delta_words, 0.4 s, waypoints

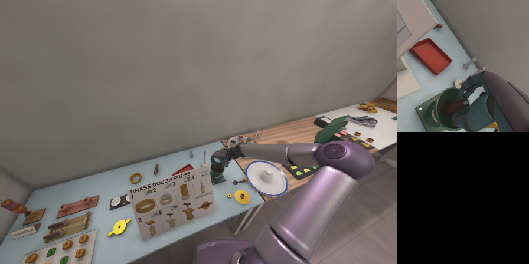R 122 688 512, 0 100 0, -75 0 66, 37, tips 15 21 124, 24 73 126, 6 72 125, -10 40 66, -22 39 59. Base. Camera 825, 0 63 77, 100 0 0

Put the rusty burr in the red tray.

R down 5 tipaway 0 close 6t500504500i500495500m500496500r500500500l500500499 B500500500
